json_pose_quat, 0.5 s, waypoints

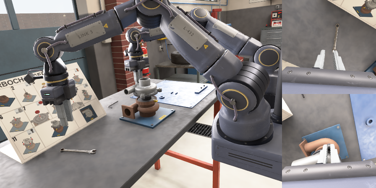R 543 65 137, 0 1 -100, -25 -97 -1, 8. L 509 480 138, 0 -1 -100, 43 -90 1, 22. Base. Camera -55 775 394, 61 -73 -32, -78 -61 -10
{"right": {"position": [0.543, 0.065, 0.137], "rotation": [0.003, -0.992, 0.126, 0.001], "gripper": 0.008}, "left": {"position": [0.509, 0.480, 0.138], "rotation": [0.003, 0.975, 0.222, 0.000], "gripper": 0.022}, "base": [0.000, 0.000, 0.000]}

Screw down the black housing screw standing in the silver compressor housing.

{"right": {"position": [0.541, 0.062, 0.137], "rotation": [0.002, -0.893, 0.449, 0.001], "gripper": 0.000}}
